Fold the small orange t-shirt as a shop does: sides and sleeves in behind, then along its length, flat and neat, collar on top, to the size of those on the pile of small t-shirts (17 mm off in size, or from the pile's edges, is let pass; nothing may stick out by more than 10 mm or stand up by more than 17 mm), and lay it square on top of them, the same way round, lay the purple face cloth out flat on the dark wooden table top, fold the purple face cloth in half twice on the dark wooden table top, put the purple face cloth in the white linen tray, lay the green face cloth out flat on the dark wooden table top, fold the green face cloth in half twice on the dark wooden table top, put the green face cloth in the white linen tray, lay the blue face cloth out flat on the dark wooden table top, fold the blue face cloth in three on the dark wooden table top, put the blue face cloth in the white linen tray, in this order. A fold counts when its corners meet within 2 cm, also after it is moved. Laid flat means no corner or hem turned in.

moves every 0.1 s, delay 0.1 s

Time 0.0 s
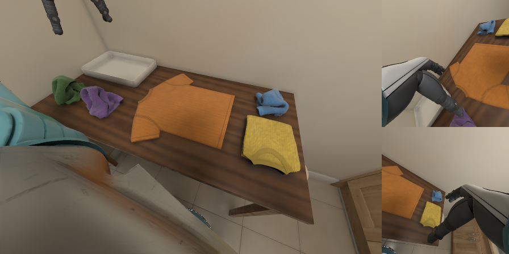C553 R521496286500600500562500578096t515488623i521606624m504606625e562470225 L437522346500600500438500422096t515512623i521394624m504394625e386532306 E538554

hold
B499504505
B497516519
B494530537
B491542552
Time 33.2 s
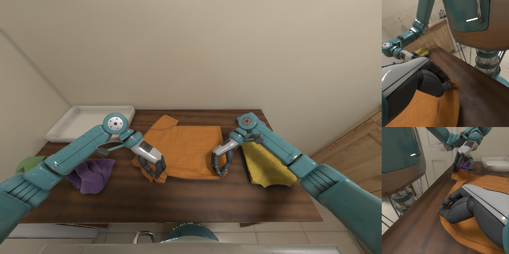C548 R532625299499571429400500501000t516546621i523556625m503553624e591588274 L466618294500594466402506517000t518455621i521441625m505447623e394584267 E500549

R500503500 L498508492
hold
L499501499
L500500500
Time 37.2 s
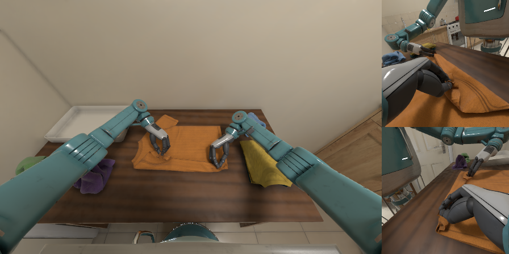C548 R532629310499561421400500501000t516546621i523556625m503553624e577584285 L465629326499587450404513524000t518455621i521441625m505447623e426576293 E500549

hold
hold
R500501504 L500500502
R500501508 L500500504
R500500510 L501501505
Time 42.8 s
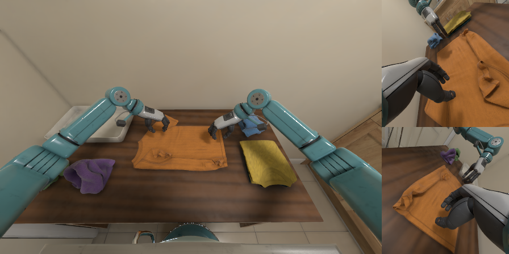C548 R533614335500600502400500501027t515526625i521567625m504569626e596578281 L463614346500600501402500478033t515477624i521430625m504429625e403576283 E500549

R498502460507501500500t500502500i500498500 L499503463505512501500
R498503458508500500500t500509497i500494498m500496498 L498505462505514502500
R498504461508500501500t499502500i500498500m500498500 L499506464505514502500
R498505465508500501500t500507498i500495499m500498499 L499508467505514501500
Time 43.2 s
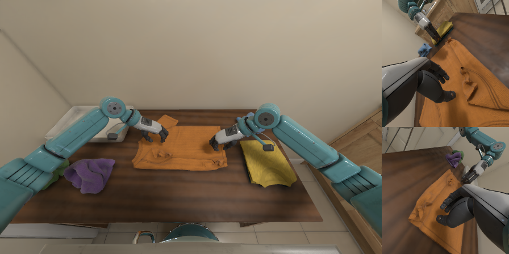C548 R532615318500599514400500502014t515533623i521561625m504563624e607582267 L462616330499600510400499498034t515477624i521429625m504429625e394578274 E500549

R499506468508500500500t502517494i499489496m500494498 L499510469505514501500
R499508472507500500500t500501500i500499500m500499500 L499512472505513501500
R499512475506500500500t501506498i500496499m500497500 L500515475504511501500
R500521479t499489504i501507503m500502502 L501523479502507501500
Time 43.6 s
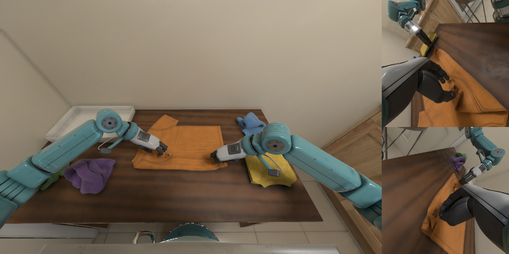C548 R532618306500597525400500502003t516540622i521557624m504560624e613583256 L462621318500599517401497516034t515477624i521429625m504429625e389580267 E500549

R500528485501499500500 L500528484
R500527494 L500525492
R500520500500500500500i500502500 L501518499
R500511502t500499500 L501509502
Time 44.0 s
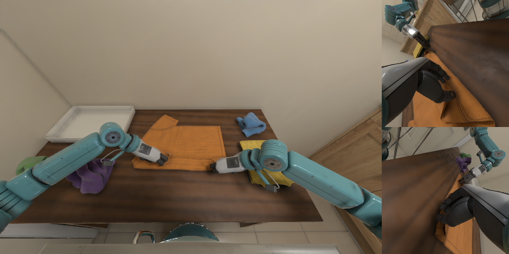C548 R532628302500597526400500501015t515532625i521562626m504562625e613585251 L462630314500598518402496518034t515477624i521429625m504429625e389582263 E500549

L500503501
hold
R500500500
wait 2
R500501503 L501500503
R500501507 L501500507
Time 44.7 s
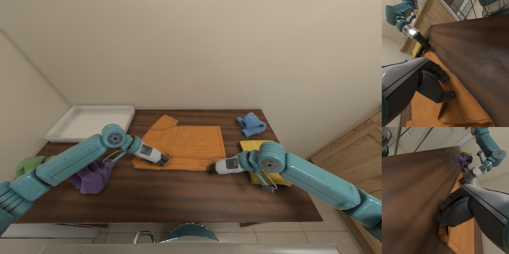C548 R532630303500597526400500501015t515532625i521562625m504562625e613585251 L462631314500598517402496518034t515477624i521429625m504429625e389583263 E500549

R500502512 L502501511
R501503516 L502501513
R502503517 L503501515
R503502517 L503500516
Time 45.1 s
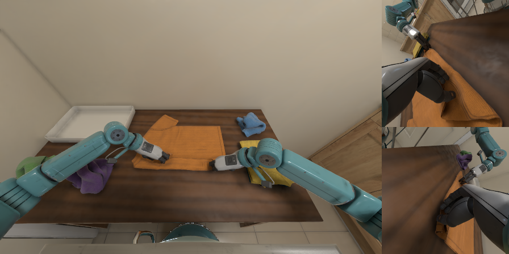C548 R532630307500597526400500501015t515532625i521562625m504562625e612586253 L462631318500598517402496518034t515477624i521429625m504429625e391583266 E500549

R503501517 L503500516
R504501517 L503500516
R504501516 L503500517
R504501515499500500500 L504500517500499500500
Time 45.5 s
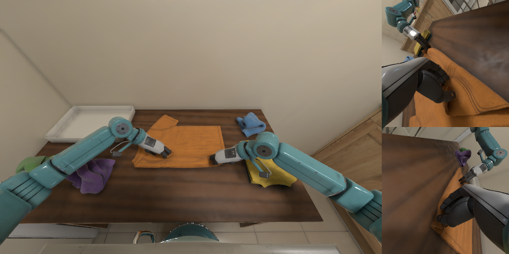C548 R533631314500597526400500501015t515532624i521562625m504562625e610586257 L464632325500598517402496518034t515477624i521429625m504429625e395584270 E500549

R503501514497500500500 L504500517499498500500
R503501513496500500500 L504500518498498500500
R503500512496500500500 L505500519498498499500
R503500510496500500500 L506500519498498499500
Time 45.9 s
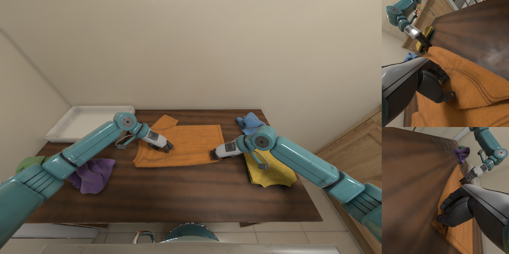C548 R535631320500598521400500501015t515532624i521562625m504562625e607585262 L466632333500599515401497516034t515477624i521429625m504429625e402583277 E500549

R502500510496500500500 L505500519498497500500
R502500510496500500500 L505500519498497500500
R502500510496500500500 L504500518498498500500
R502500510496500500500 L504500516498498500500
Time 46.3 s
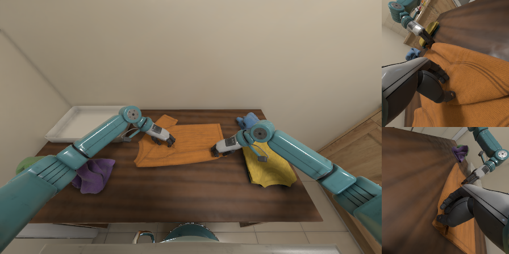C548 R536631324500599516400500501015t515532624i521562625m504562625e605585266 L468632341500599512401498513034t515477624i521429625m504429625e408582282 E500549

R501500510496500500500 L503500515498498500500
R501500510495500500500 L502500514498497499500
R500499510496500499500 L501499512498494499500
R500497510497500499500t500497500i500502500m500503500 L500497510498492500500t500502500i500499500m500499500
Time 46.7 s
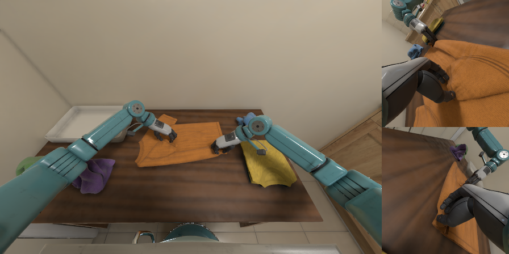C548 R536631328500600509400500501015t515532624i521562625m504562625e602584270 L469632347500600508400499509034t515477624i521429625m504429625e413580286 E500549

R499495510498500500500t500492500i500508500m500508500 L500494509498490500500
R500492510498500500500t500490500i500510500m500510500 L499492509498489500500i500499500
R500489511498500500500 L499489509498489499500
R500487511498500500500 L499487508499489499500
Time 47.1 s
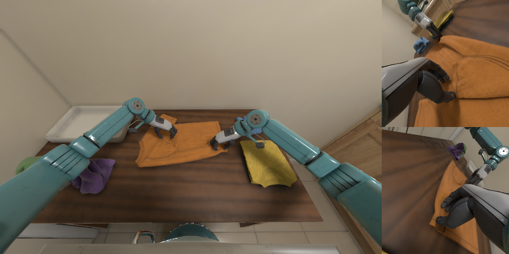C548 R536629332500600506400500501032t515524625i521570625m504570625e599582274 L469629350499600505400500495036t515479624i521428625m504428625e413579287 E500549

R500485511498500500500 L498485507498488500500
R499483510498500500500 L498483507498488500500e493492502
R498481510498500500500 L498481506498489499500
R499481510498500500500 L497481504498490499500
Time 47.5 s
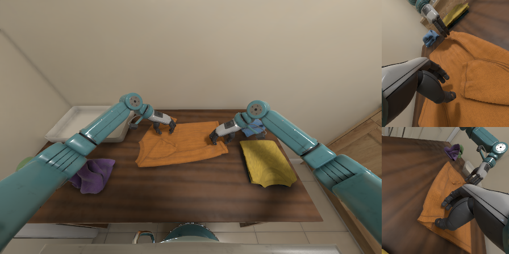C548 R536622337500600503400500501036t515521624i521573625m504572625e597579279 L468622353499600502403500478036t515479624i521428625m504428625e411577288 E500549

R499484508498500500500 L497484503498491500500
R499489506 L498488502499493500500
R499494503499500500500 L499494501
hold
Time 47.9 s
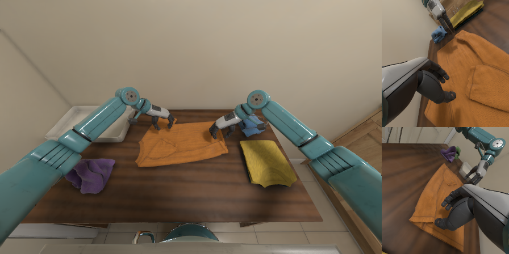C548 R536616340500600500400500501036t515521624i521573625m504572625e595577282 L467616354500600500406500467036t515479624i521428625m504428625e409575288 E500549

hold
L500500500
hold
R501501499 L498500495
R501501496 L494500486500502500500
R500500493500499500500 L490501475500504500500
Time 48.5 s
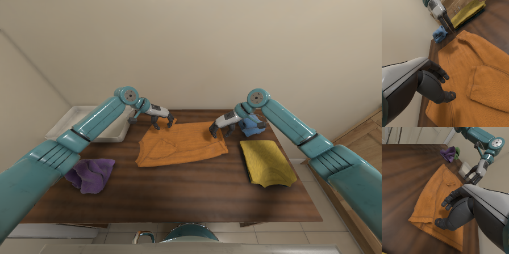C548 R536616339500600500400500501036t515521624i521573625m504572625e595577282 L467616353500600500406500467036t515479624i521428625m504428625e407576286 E500549

R500500490500498500500 L487501466499506500500
R500502489500498500500 L485502462499506500500
R500503489500498500500 L485502463500507500500
R500504490500498500500 L487503465500507500500
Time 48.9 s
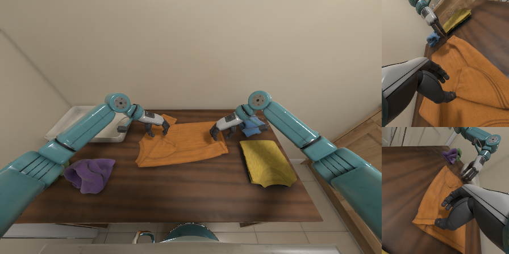C548 R536617335500600500400500499036t515521624i521573625m504572625e597578279 L461617339500600500403500474036t515479624i521428625m504428625e396578277 E500549

R500504491500497500500 L489504468499507500500
R500505492 L491506470499507500500
R500506493500498500500 L492506473499507500500
R500507494500498500500 L494506476499506500500
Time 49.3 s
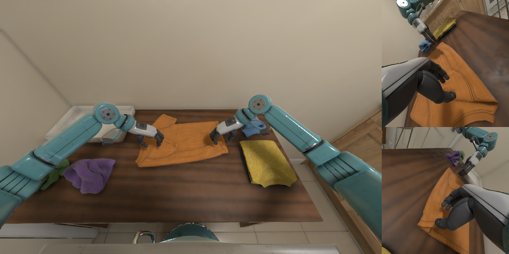C548 R536618332500600500400500496036t515521624i521573625m504572625e598579278 L457618328500600500401500483036t515479624i521428625m504428625e390578270 E500549

R500508495500498500500 L496507479499506500500
R500512496500498500500 L498512481500505500500
R500518497 L499520484500503500500
R500522497 L500523487
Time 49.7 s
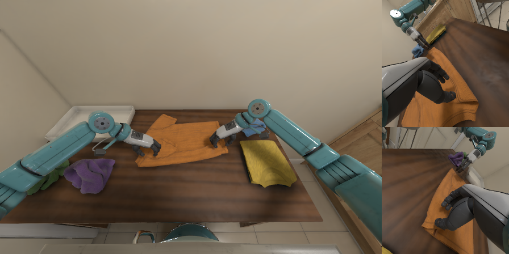C548 R536623330500600501400500492036t515521624i521573625m504572625e598581276 L455623317500600500400500492036t515479624i521428625m504428625e386579263 E500549

R500521498 L500522491
R500515499 L500516495
R500507500 L500508498
hold
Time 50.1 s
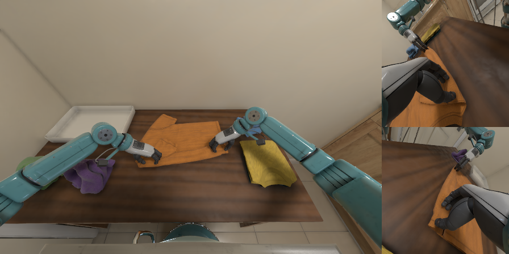C548 R536630329500600500400500492036t515521624i521573625m504572625e598583275 L455630314500600500400500492036t515479624i521428625m504428625e386581261 E500549

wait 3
L500500500
R500502500 L500502500
R500503500 L500504500
R500504500 L500504500
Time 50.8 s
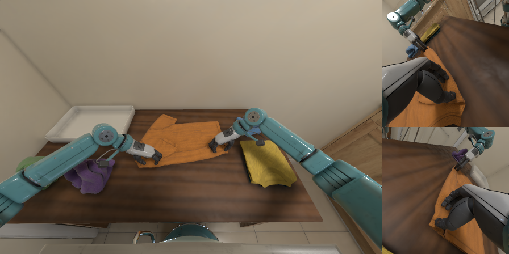C548 R536631329500600500400500492036t515521624i521573625m504572625e597583275 L455631314500600500400500492036t515479624i521428625m504428625e386581261 E500549

L500504500
L500504500
R500501500
hold
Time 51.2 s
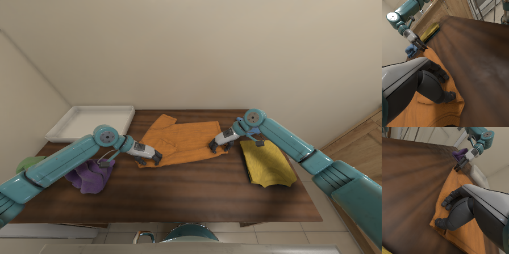C548 R536632329500600501400500492036t515521624i521573625m504572625e597584275 L455632314500600500400500492036t515479624i521428625m504428625e386581261 E500549

Li500499500
R500501500m500501500
R500502500
Li500499501
R500501500 Lm499499501
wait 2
Lt501500500i500498500m500499500
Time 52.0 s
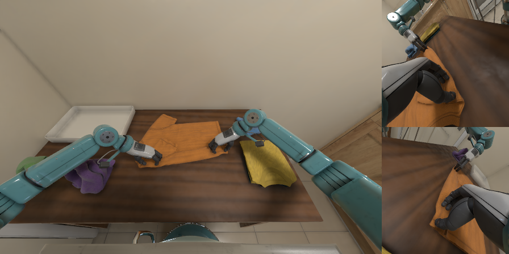C548 R536632329500600501400500492036t515521624i521573625m504572625e597584275 L455632314500600500400500492036t515479624i521428625m504427625e386581261 E500549

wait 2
R500501499
R500501497
R500501494
R501501491 Li501498500m501500500
R501501489
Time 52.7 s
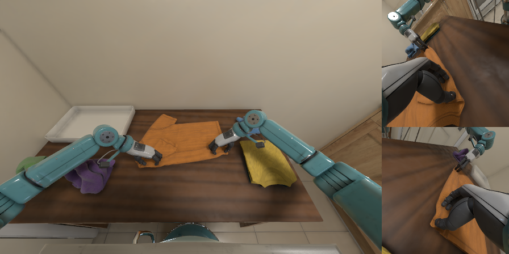C548 R536632327500600501400500492036t515521624i521573625m504573625e598584274 L455632314500600500400500492036t515479624i521428625m504427625e386581260 E500549

R500501489
R500501489
R500501489 Li500498501
R501502489m500501501 Lt499500500
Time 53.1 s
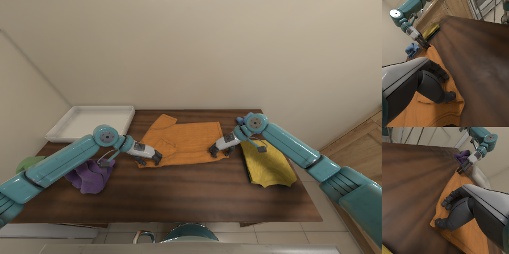C548 R536632322500600501400500492036t515521624i521573625m504573625e601585270 L455632314500600500400500492037t516479624i522427625m505427625e386581260 E500549

R501501490499501500500 L500501499499501500500m499500500
R500501489 Li499498500
R500502489500501500500 L500502498500501500500
R501502489500502500500 L500502497500502500500
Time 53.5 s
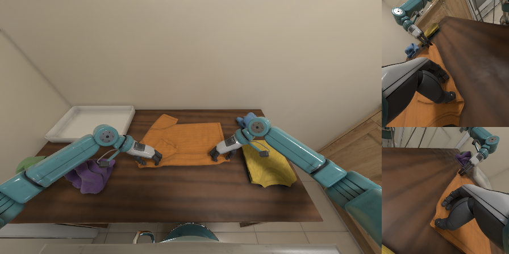C548 R536632318500600500400500494037t515521624i521573625m504573626e603585267 L455632314500600500400500493037t515479624i521427625m504427625e386581260 E500549

R501501489m500500499 L500501497
R500501488499502500500 L500502496500502500500t501500500
R500501489 L500502495500502500500
R500502489500501500500i500499500 L500502494t501501500
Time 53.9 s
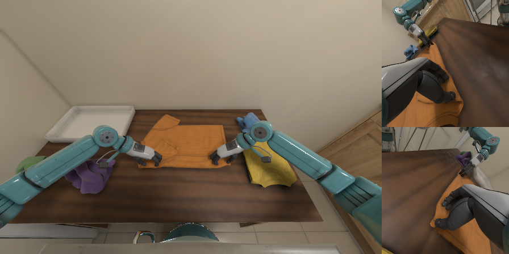C548 R536632313500600500400500497036t515521624i521573625m504573625e606585264 L455632313501600500400501496036t514478624i521427625m504427625e386581260 E500549

R500502489500501500500 L500502493500502501500i501499500
R501501488499502500500m500500501 L499502493t501501500i501500500
R501501488499502500500 L499502493499502500500m501500500
R500502489500502500500 L499502492499502500500
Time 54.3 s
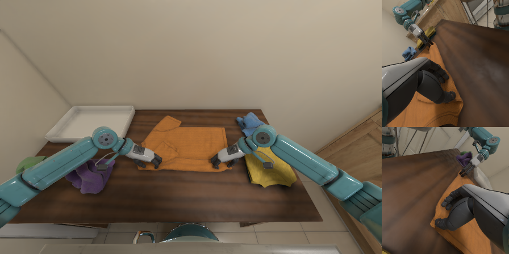C548 R536632309500600500400500499036t515521624i521572625m504572625e608585261 L455632310500600500400500498037t515479624i521427625m504427625e385581259 E500549

R500502489 L499502491
R501501490499501500500 L500502492500502501500
R501501492499501500500t501499499i500501500 L500502494t502501500
R500502495 L499502496
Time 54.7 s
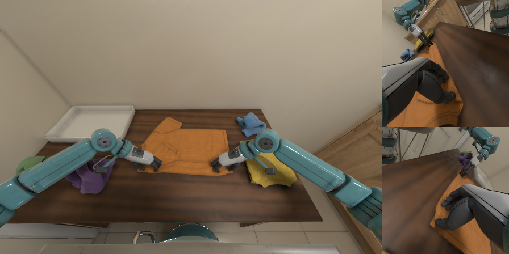C548 R536632305500600500400500501036t515521624i521572625m504572625e610585258 L455632307500600500400500501037t515479624i521427625m505428625e384581258 E500549

R500502497t501499500m500501500 L499502497
hold
Lt500501501m499499500
hold
R500500500 L499500500
R500490500t501500501 L499491500
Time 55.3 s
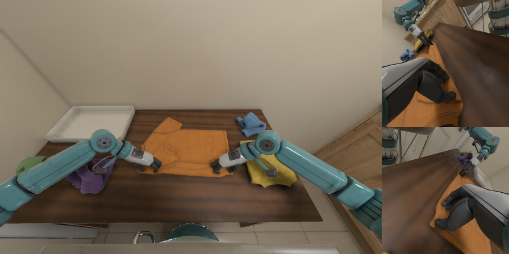C548 R536632304500600500400500501037t515521624i521573625m504573625e611585257 L455632307500600500400500501037t515479625i521427625m504427625e384580257 E500549

R500480501500501500500 L499481501
R500475503500504500500 L499476503500497500500
R500477505500508500500t499501500 L500477505500495500500t500500499i500501500m500501500
R501482508500512500500 L501481509500492500500
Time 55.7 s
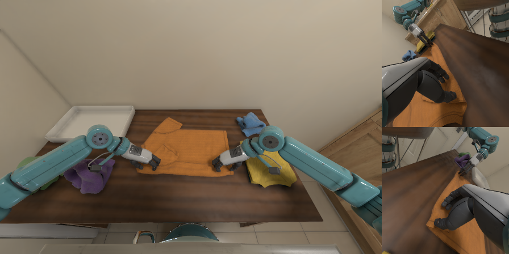C548 R536624305500600500400500505037t516521625i521573625m504573625e612582258 L454625307500600500400500498038t516480625i521427625m504427625e382578259 E500549

R502486510500514500500 L501485513500491500500
R503488513500516500500 L501488516500490499500
R503490515500516500500 L501490519500489500500
R503491517500516500500 L501492522500489500500
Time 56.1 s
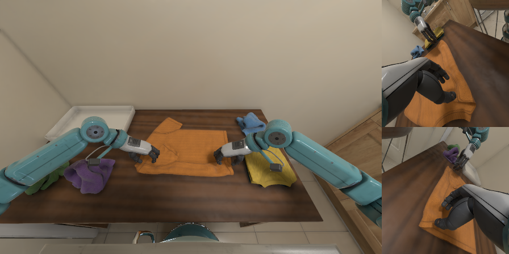C548 R537619309500600499403500526037t515521625i521573625m504573625e613581259 L455619313500600500401500485037t516479624i521428625m504428625e383577261 E500549

R503492518500516500500 L502492524500490500500
R504494518500516500500 L502493526500490500500
R505495519501516500500 L502494527500489500500
R505496520501516500500 L502496527501489500500
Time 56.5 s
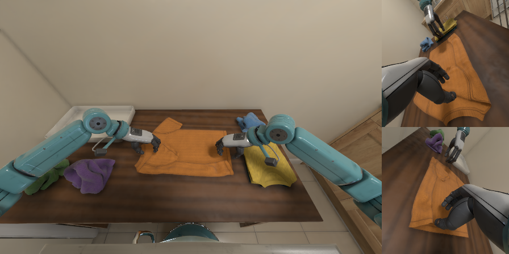C548 R539616316500600499412500547037t515521625i521573625m504573625e612581260 L456616323500600499405500470037t516479624i521428625m504428625e387577266 E500549

R504496520500515500500 L502497527501489500500
R504498519500515499500 L503498526501490500500
R504499518500516499500 L503499526500490500500
R503499517500516500500 L503499525500490500500
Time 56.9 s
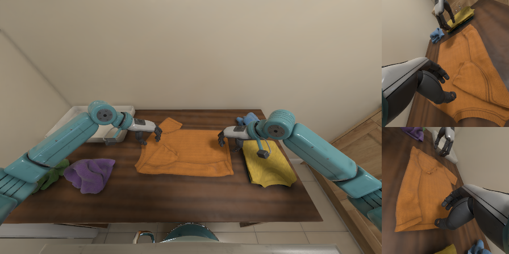C548 R541614325501600499425501566037t515521625i521573625m504573625e610583262 L457614334500600500410500456037t516479624i521428625m504428625e392578272 E500549

R502499516501516500500 L503500524500490500500
R503500516501516500500 L503500524501491500500
R503500516500516500500 L504500523501492500500
R503501516500516500500 L505500524501492500500
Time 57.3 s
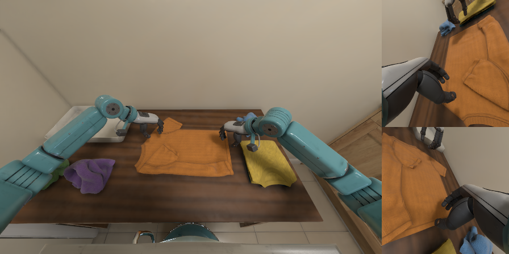C548 R542614332500600500442500581037t515521625i521573625m504573625e606585264 L458614345500600499417500444037t516479624i521428625m504428625e397579277 E500549

R502501516500515500500 L505501525500491500500
R502501516500515500500 L505501525500491500500
R502501517500516500500 L505502525500491500500
R503502517501516499500 L506502525501491500500
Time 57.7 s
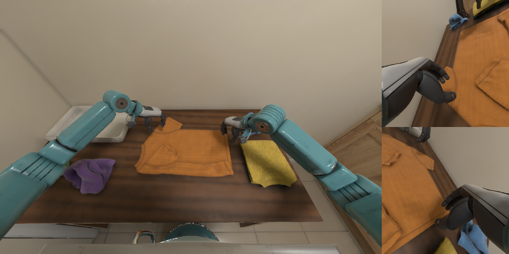C548 R543614338500600499462501592037t515521625i521573625m504573625e601587267 L461615355501600499425500434037t516479624i521428625m504428625e404578282 E500549

R503503516501516499500 L507502526501492501500
R502503516500516500500 L507502526501492501500
R502504516500516500500 L507504526500491500500
R502505517500515500500 L507505526500491500500
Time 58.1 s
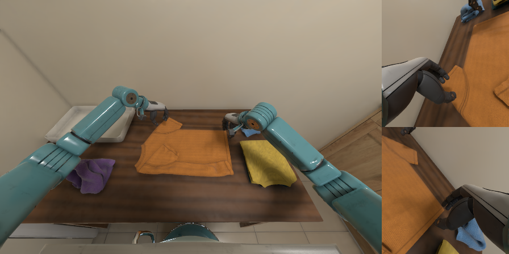C548 R544615344500600499481501598037t515521625i521573625m504573625e597588270 L463615364500600500432500427037t516479624i521428625m504428625e410577287 E500549

R502505516500515500500 L507505526501492500500
R502504513501513500500 L506504522501493500500
R501504509501509499500 L504504516500495500500
R500502505500505499500 L502502508
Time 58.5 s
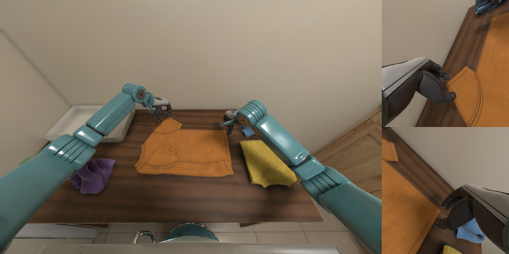C548 R545617351500600500504500600037t515521625i521573625m504573625e590589274 L466618375500600499442500419037t516479624i521428625m504428625e421574293 E500549

L501501503501499500500
L500500500
hold
hold
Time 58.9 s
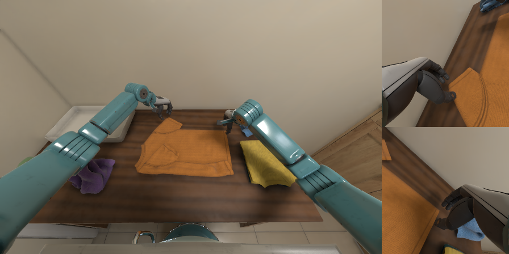C548 R545618352500600499507501600037t515521625i521573625m504573625e589589274 L467618377500600500443500418037t516479624i521428625m504428625e421574293 E500549

R501505501 L502504502
R501510502 L503509503
R501515503501499501500 L505514505
R501519503 L505519505
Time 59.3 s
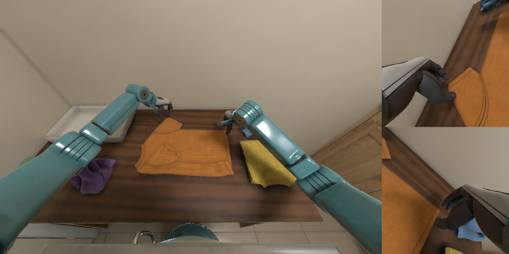C548 R545620353500600499507501600037t515521625i521573625m504573625e589590273 L467620378500600500443500418037t516479624i521428625m504428625e423574294 E500549

R501521502 L505521504
R500521502 L503521502
R500517501 L501517501
R500513500 L499512500
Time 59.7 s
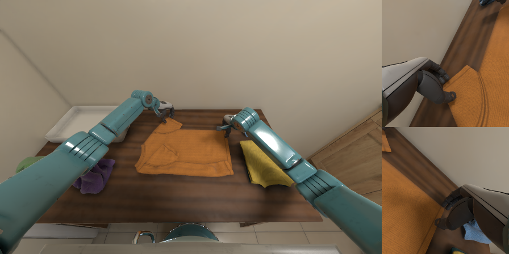C548 R546629354500600500506500600037t515521625i521573625m504573625e588592271 L469629379500600500443500418037t516479624i521428625m504428625e428575294 E500549

R500507500 L500506500
hold
hold
hold
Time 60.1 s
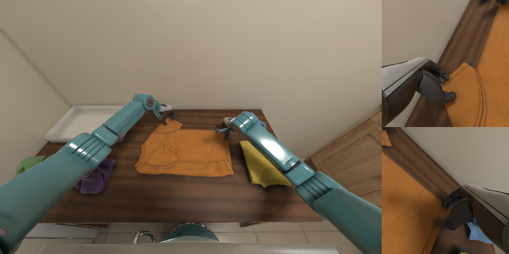C548 R546631354500600500506500600037t515521625i521573625m504573625e588593271 L469631379500600500443500418037t516479624i521428625m504428625e428576294 E500549

R500501500 L500501500
R500503500 L500504500
R500505500 L500506500
R500506500 L500506500
L500506500
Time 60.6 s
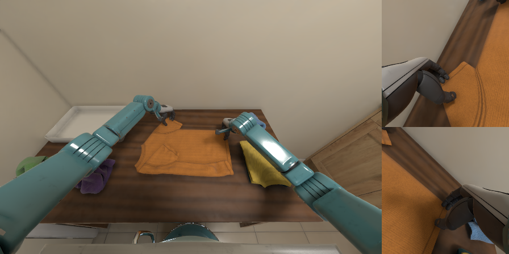C548 R546633354500600500506500600037t515521625i521573625m504573625e588593270 L469633379500600500443500418037t516480624i521428625m504428625e429576294 E500549

Lt499499500i500499500
hold
Rm500499500 Lm501499500
Rt500500499 Lt500499501m501499501
hold
Lt500498501i500498501m500499501
L499504499
